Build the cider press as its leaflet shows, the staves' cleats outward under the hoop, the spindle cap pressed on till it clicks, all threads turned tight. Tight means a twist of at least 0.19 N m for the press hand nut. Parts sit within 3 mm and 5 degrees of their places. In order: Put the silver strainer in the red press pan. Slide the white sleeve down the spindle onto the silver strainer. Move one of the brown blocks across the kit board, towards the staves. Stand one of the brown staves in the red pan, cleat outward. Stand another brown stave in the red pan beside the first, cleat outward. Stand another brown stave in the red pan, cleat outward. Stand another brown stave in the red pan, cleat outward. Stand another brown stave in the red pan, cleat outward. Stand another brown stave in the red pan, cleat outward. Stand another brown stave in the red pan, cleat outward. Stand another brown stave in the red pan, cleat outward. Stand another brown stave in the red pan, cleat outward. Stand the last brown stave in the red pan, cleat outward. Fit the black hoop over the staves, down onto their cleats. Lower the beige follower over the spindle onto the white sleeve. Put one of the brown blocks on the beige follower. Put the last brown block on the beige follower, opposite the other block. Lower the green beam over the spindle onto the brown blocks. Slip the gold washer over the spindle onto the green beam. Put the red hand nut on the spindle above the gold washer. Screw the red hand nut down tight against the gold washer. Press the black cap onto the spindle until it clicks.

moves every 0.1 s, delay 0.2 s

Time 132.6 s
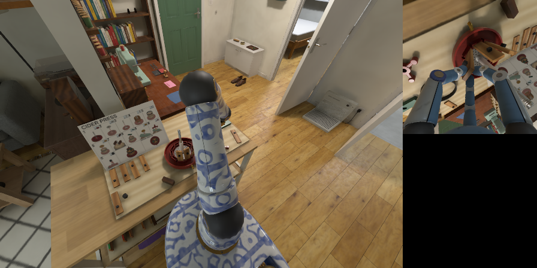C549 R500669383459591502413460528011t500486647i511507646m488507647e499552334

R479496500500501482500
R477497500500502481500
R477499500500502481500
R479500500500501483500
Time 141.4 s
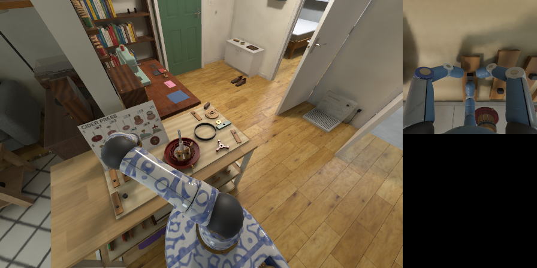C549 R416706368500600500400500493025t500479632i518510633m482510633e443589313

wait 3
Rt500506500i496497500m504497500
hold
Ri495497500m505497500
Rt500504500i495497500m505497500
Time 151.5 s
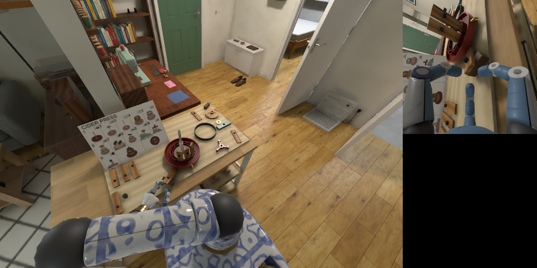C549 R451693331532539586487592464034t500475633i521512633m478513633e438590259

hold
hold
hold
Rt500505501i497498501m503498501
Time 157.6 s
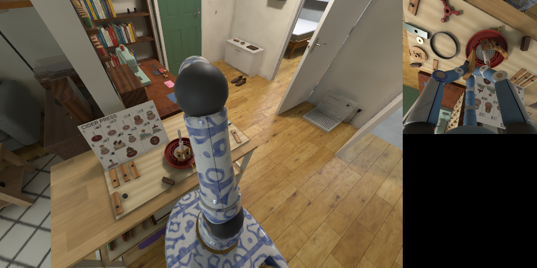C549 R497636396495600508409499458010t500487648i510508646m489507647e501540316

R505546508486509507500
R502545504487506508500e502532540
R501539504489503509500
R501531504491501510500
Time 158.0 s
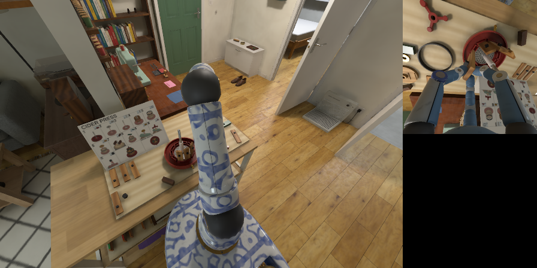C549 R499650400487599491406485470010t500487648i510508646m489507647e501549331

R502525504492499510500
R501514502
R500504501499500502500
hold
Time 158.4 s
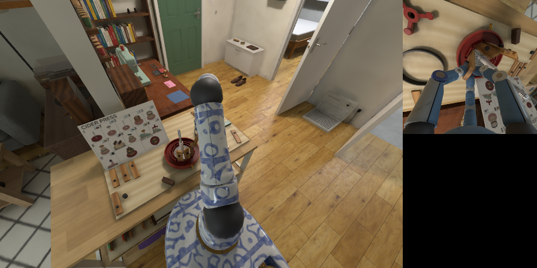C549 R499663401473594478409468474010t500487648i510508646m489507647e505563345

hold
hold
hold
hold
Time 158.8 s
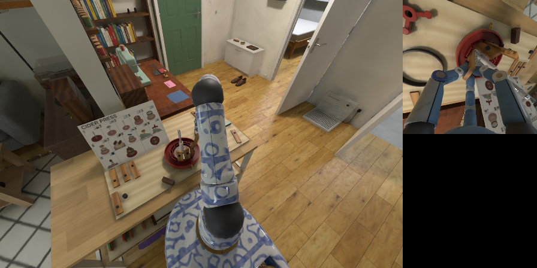C549 R499663401473594478409468474010t500487648i510508646m489507647e506563346

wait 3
R497506499499499501500
R494512498499498502500
R494512499499498502500
R496508499
R498506500
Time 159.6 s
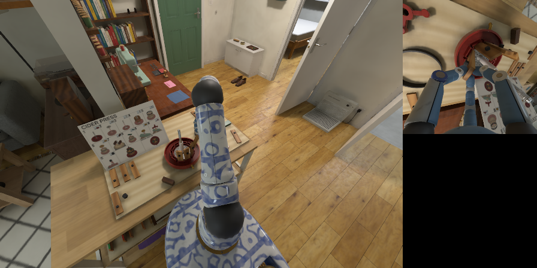C549 R498666401472593477410466473010t500487648i510508646m489507647e506565347

R500505500
R502503501
R503502501
R502502503
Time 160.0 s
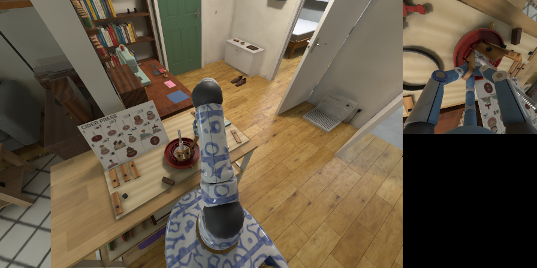C549 R497669401472593476410466472010t500487648i510508646m489507647e506566348

R501501504501500499500
R494499499504501494500
R487496493507501488500
R483495489510502485500
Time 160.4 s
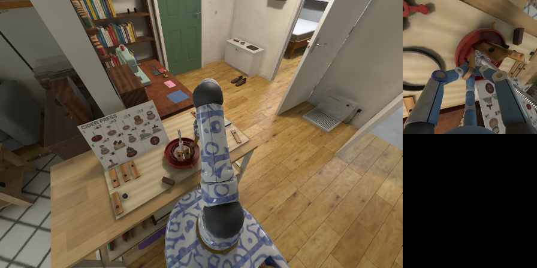C549 R498669402472593477410466472010t500487648i510508646m489507647e506567349

R483497488511502485500
R483499487511501485500
R483500487510500486500
R486501490508500489500
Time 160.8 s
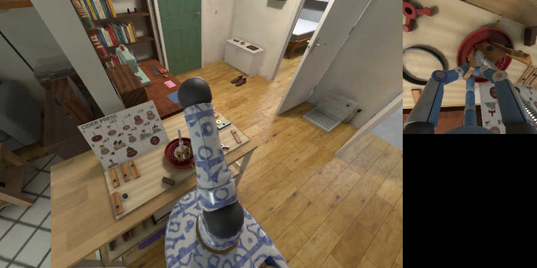C549 R492669398492599491405490472010t500487648i510508646m489507647e492557337

R491502493505500492500
R496502497503500496500
R498501498501500498500
hold
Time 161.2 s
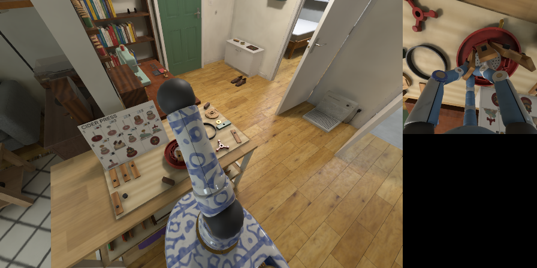C549 R487669394506600501404506471010t500487648i510508646m489507647e484555330

hold
hold
R500502500500500501500
R499504499499500502500
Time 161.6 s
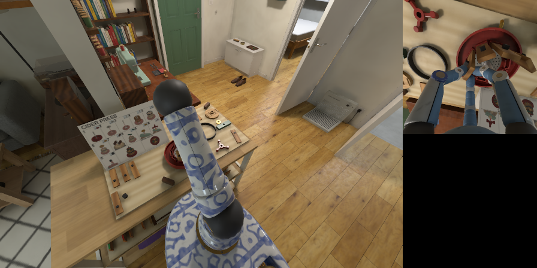C549 R487669394507600502404507472010t500487648i510508646m489507647e484555330

R499505499499500503500e500502503
R499505499499500503500e501502503
R499505499499500503500
R500505500499500503500
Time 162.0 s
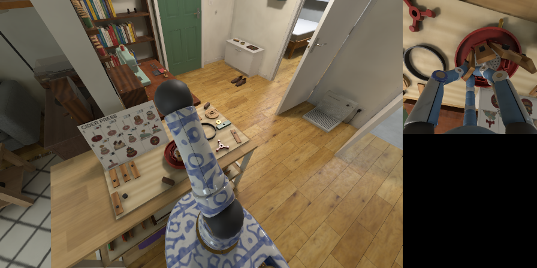C549 R487671394504600501404504472010t500487648i510508646m489507647e484556332

R500505500499500503500
R499504499
R500499500500500499500t500502499i503498501m498499500
R500499500t500503498i504497502m497498500
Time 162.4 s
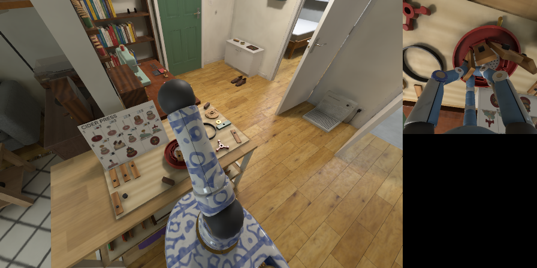C549 R486673394500600500404500472010t500487647i510508646m489507647e486556333

Rt500505497i505495502m497497499
Rt500507496i504494501m497495499
Rt500509495i503493499m498494498
Rt500511495i500492498m499493499
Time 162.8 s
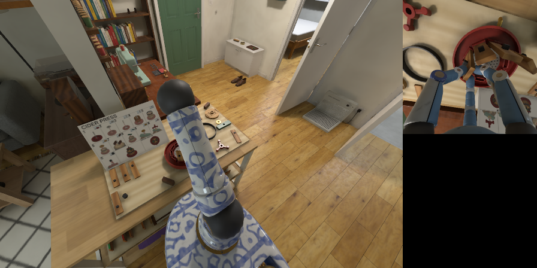C549 R486672394502600500404502472014t500486647i514508648m487508647e485556333

Rt500494497i507497499m493498499
Ri510499500m492499499
Rt500494497i509500500m493501499
Rt500491498i507506501m496504500
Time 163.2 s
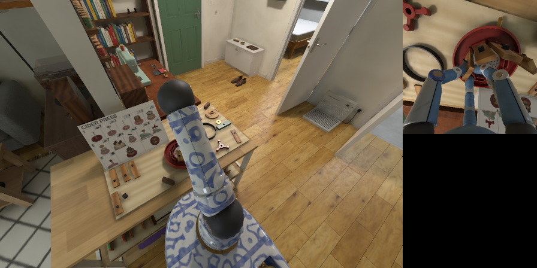C549 R486673394502600500404502472022t500481645i518505647m483506645e485556333

Rt500491502i499505501m502504501
Rt500495503i496503500
Ri495501499m503500501
Rt500501501m502499501
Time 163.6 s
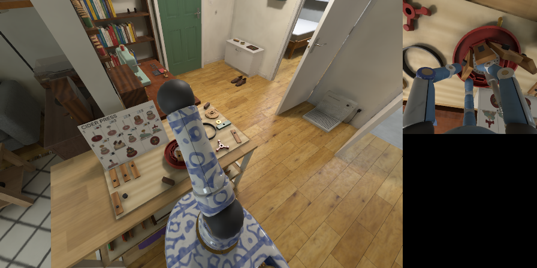C549 R486673394502600500404502472033t500472646i521511648m481510646e485556333

Rt500501500
Rt500501500
hold
hold
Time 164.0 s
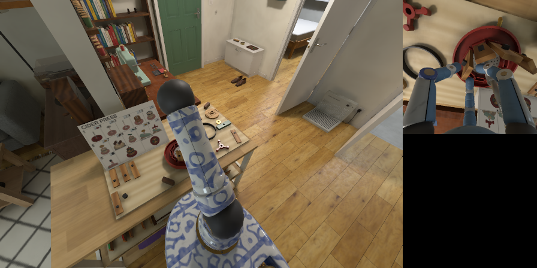C549 R486672394502600500404502472029t500473646i519511647m483510647e485556333

Ri500500499
Rt500497500i503501499m497502500
R500493499t500488494i514508493m484509493
R500482499t500493490i509505486m489506486
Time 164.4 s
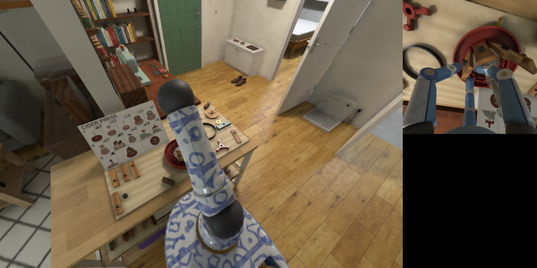C549 R486673394502600500404502472030t500473647i519511647m483510647e485556333

R500466500t500499487m493504487
R500452500500498500500t500507492i498499493m502499493
R500443500500497500500t500506496i493496498m507496498
R498440498500497500500t500504499i495497499m505497499
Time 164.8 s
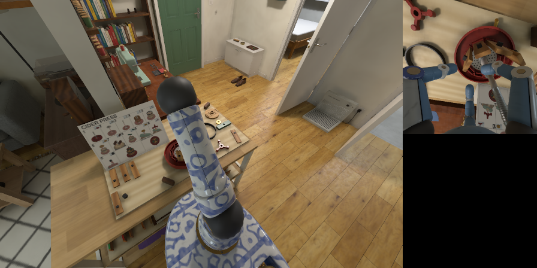C549 R486660394501600500404501471045t500469634i526515633m474515633e488550327

R489447496500496500500t500503499i495497499m505497499
R479459494499496500500t500505500i496498500m504498500
R466473490499496500500t500503500i499500500m501500500e491496487
R453486486499497500500t500505498i496498497m505498497
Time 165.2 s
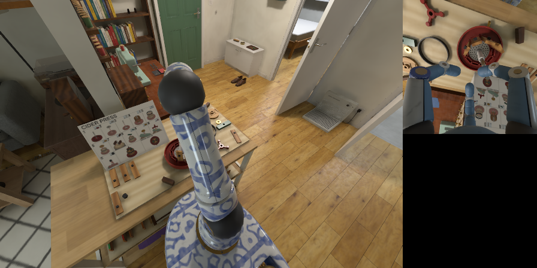C549 R482638392501600501406501466031t500475633i520511632m480511633e491543318

R443494483499497500500t500502500i499499500m501500500
R439498482499496500500t500501499i497498499m503498499
R439500482500496500500t500505497i492495496m508495496
R438500481500496501500t500501500i499499500m502499500
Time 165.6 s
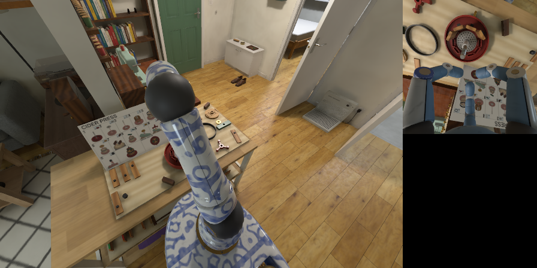C549 R460634386501600500408501461025t500478632i517510632m483510632e484544314

R438503481500496501500i503502502m497502502
R439508482500496501500t500498502i505503503e472515497
R442516482500496501500
R445525483500496501500
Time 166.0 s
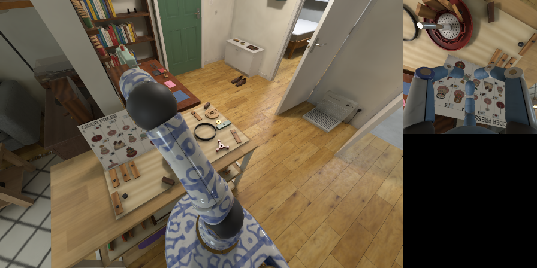C549 R434635378502600500410502456024t500479632i517510632m483510632e474549312

R451536486500495501500
R458545488500495501500
R466553490500496502500
R475557493500496502500
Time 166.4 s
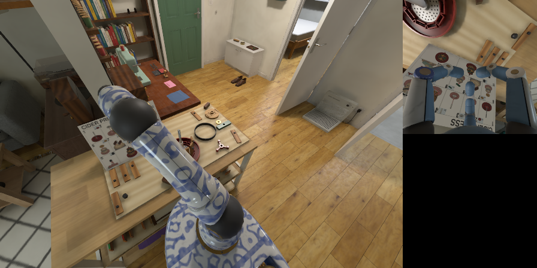C549 R412649372502600500414501450026t500479632i518510632m482511633e461560314

R480561495500496501500e479534507
R482562495500496501500e479537506
R483561495501497501500
R485558496501497502500
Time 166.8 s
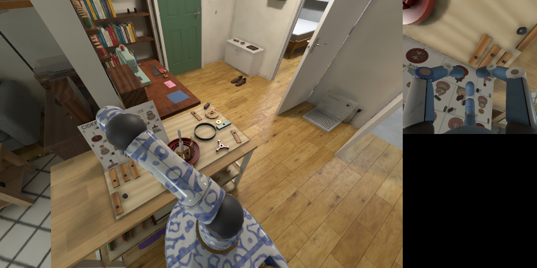C549 R403674369501600499417501445026t500479632i518510632m482511633e452574317

R488548497501497502500
R491535499
R495520500500499501500
hold
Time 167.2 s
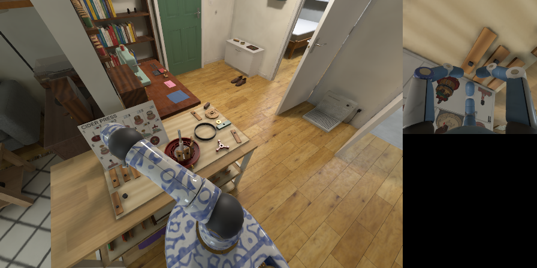C549 R397694367500600500419500442026t500479632i518510632m482511633e447589319

hold
hold
R500500500
hold
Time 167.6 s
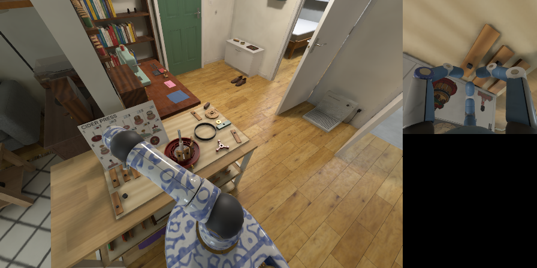C549 R396696367500600500419500441026t500479632i518510632m482511633e446590320

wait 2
R501506500
R501513500
R501517501501501500500
R501518501
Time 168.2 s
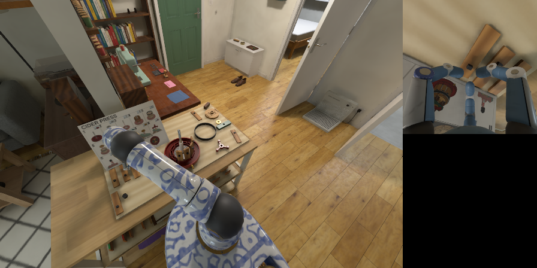C549 R396699367500600500419500441026t500479632i518510632m482511633e446592320

R500516500
R500512500500500500500
R500506500
hold
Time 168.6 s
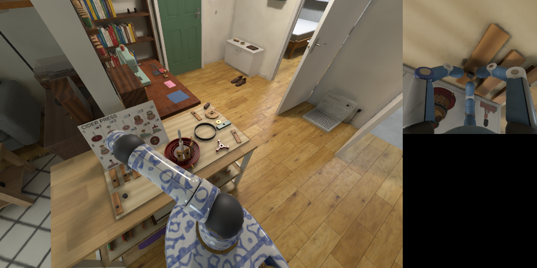C549 R397705367500600501418500442026t500479632i518510632m482511633e445596321

hold
R500501500
R500502500
hold
hold
Rt500506500i496498500m504497500
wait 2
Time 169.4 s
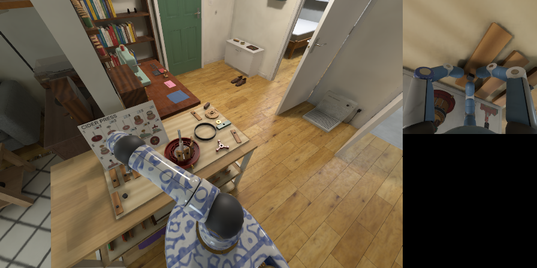C549 R396706368500600501418500442026t500479632i518510632m482510632e445597321

Rt500503501i496498501m504498501
Rt500503501m504498501
Rt500503500i496498500m504498500
Rt500504500i500500501m505498500
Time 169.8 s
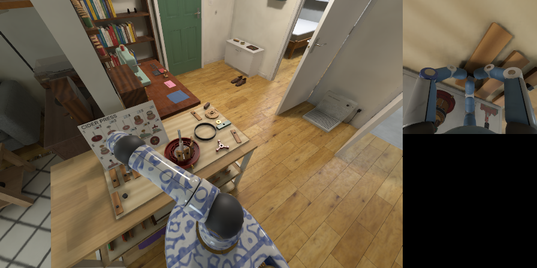C549 R396706368500600501418500442015t500485632i514508632m486508632e445597321

Rt500504500m501500500
Rt500501499i497498498m503499498
Rt500503497i492496495m506496495
Rt500506495i489493492m510493492
Rm511494492
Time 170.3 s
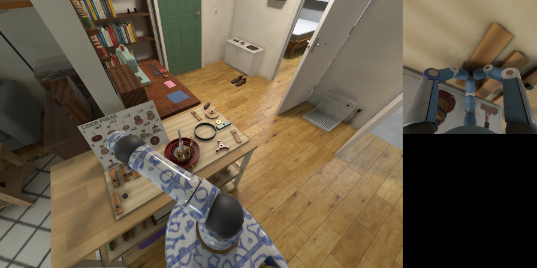C549 R396706368500600501418500442009t500489633i513508633m489507633e445597321

R501496499
R501485499i489495493
R501478499500502500500
R503479499499506500500
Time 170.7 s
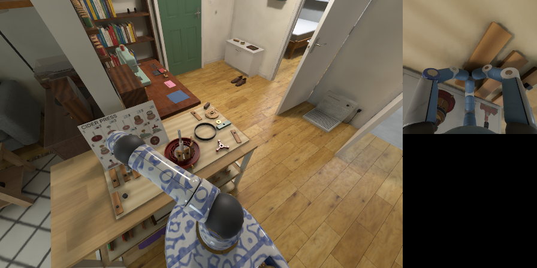C549 R397704367500600501418500442008t500489632i512506632m489506632e446595321

R506486498498512500500
R510493496498519500500
R513496494497526500500e500489493
R515497494497530500500
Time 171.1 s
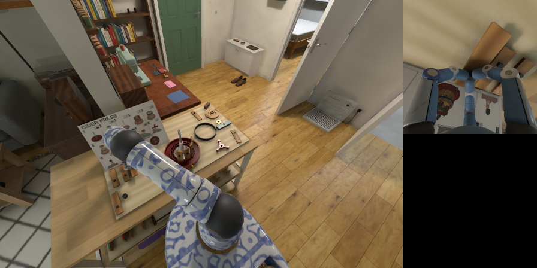C549 R399698366499600499410499457008t500489632i512506632m489506632e447589319

R515498493496532500500
R516498493496533499500
R517497494496533499500
R517498493496532499500
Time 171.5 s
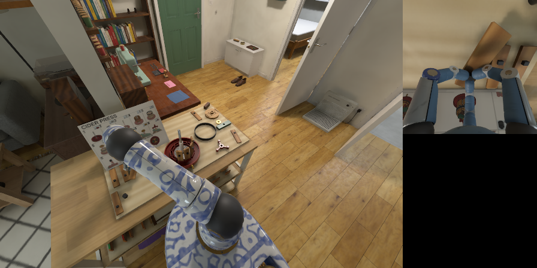C549 R405697363498600495400498502008t500489632i512506632m489506632e447584317

R516498493495532498500
R516498493495532498500
R516497493495532498500e500493494
R517497493495532497500
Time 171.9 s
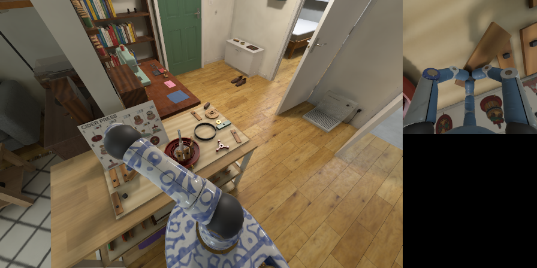C549 R412696360496599490413501548008t500489632i512506632m489506632e449579316

R516498492495532497500
R516498493495532497500
R516497493495532496500
R516498493494532495500i488496492
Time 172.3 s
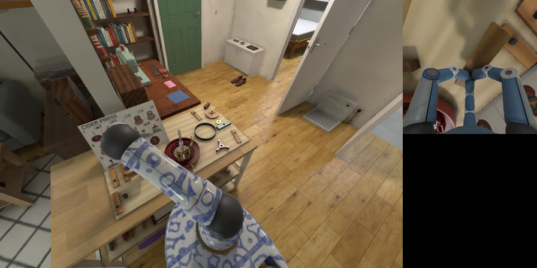C549 R419695357494599486445508583008t500489632i512506632m489506632e449576314

R516498493494532495500
R516498493495531495500
R516497493495531495500e499497495
R517497493494532494500
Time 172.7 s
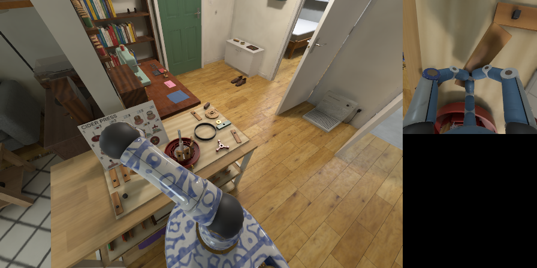C549 R426694354493598481489518598008t500489632i512506632m489506632e450574312

R517498493494532494500
R516498493494531494500
R516498493494531493500
R516498493494531493500
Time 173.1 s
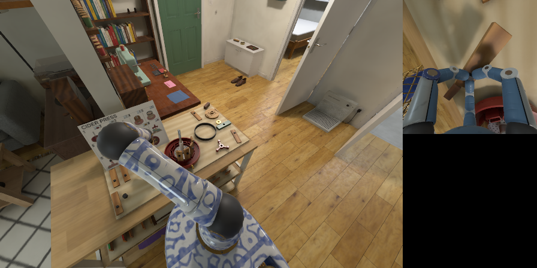C549 R433693351491597477537525590008t500489632i512506632m489506632e450573311

R516498493493531493500e499499497
R517497493493531492500
R517498493493531492500t500505497m512495492
R516498493493531492500
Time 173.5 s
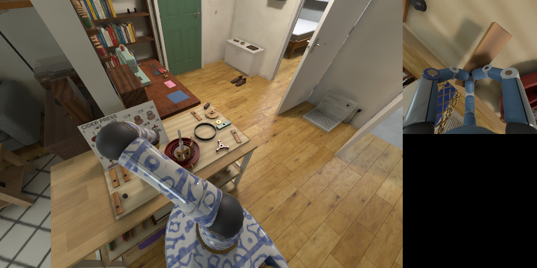C549 R439692348490596473571526566008t500489632i512506632m489506632e450572310

R516498493493531491500
R516498493493530490500
R517497493493530490500e498502498
R517497493493531490500e498502498
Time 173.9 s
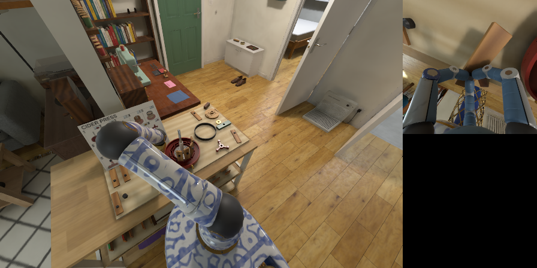C549 R446692344488594468596519519008t500489632i512506632m489506633e450572310

R515498493493529490500e499502500
R513499494494525491500e499502501
R511502497495518493500e499505504
R508508500497512496500e498509507
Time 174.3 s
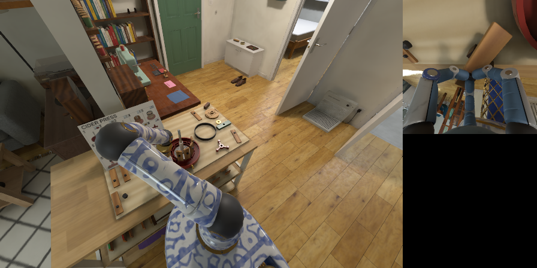C549 R453691341486593465597505476008t500489632i512506632m489506633e450572310

R506513504498506498500m512496491e497513509
R504516507
R503513506
R501506503
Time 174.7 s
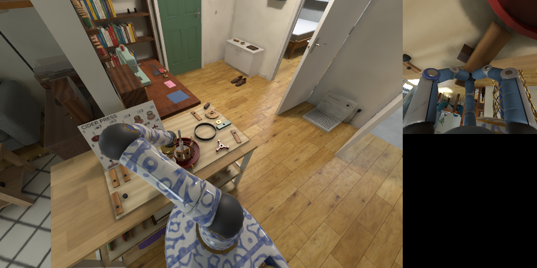C549 R455695343486592463594500465008t500489632i512507632m489506633e449577314

hold
R500500500i487496491
hold
Rt500502499i493498496m507498496
Rt500499500i500499500m501500500
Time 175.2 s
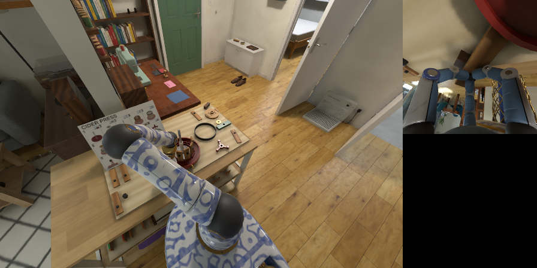C549 R456697343486592463594500465008t500489632i512507632m489506633e449579315

Ri501500500m499500500
Rt500498500i502501500m498501500
R500499500500501500500t500498500i502502500m498501500
Rt500497500i502502500m497502500
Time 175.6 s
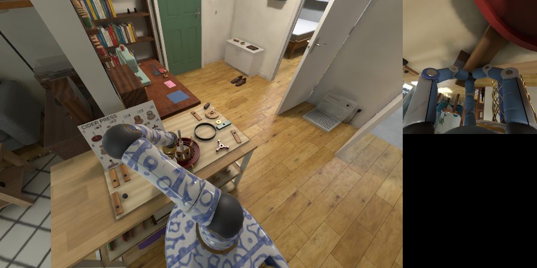C549 R456697343486592463594500465011t500488632i513507633m489506633e449578315

Rt500491500i507504500m493504500
Rt500489501i508505500m491505500
Rt500492500i506503500
Rt500496500i503502500
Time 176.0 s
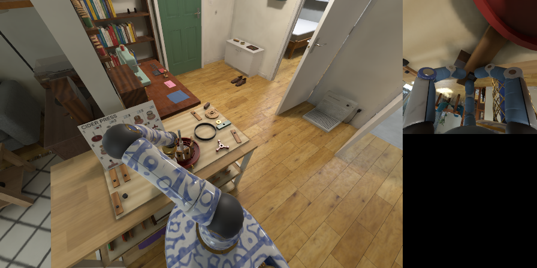C549 R455697343486592463593500464026t500479632i519511633m482510633e449578315

hold
hold
hold
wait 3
R501495502
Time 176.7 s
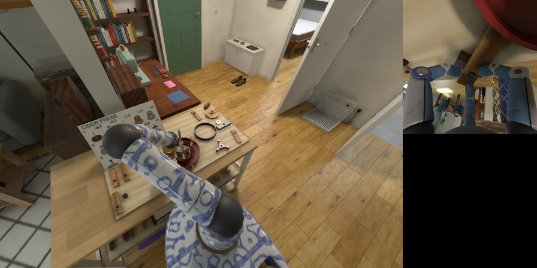C549 R456697343486592463593500464034t500475632i522512633m478512633e449578315

R502487505501499500500
R503484505502497501500
R502487503503493502500
R500492500506487503500
R499495498509480504500
